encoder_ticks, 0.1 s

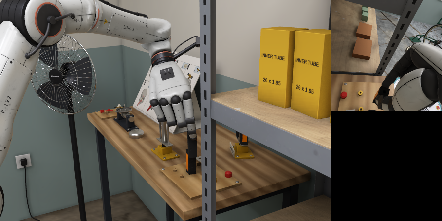R joints -6 29 77 -73 122 110, 626 -86 152, 18 -19 -97, -76 -65 -1, 7, tips 21 46 176, 22 85 178, 9 63 92, -14 60 82, -31 59 74. Torso joints 441. Camera -137 -647 506, 73 62 -30, 64 -77 -4
1980,2375,2920,1219,3440,3300,7,21,46,176,22,85,178,9,63,92,-14,60,82,-31,59,74,441

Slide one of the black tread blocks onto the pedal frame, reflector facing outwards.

1958,2341,2941,1214,3391,3255,0,22,53,174,23,80,177,9,63,91,-14,59,82,-30,58,75,441
